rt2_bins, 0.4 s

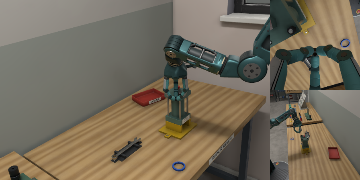R 397 271 215, 1 0 -100, -89 46 -1, 7, tips 0 -12 151, 10 6 151, -10 6 151. Base. Camera -562 748 729, 87 -28 -41, -33 -94 -7

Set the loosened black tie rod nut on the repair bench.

0 93 132 60 129 128 106 255 128 124 131 133 130 134 123 130 133 128 128 128
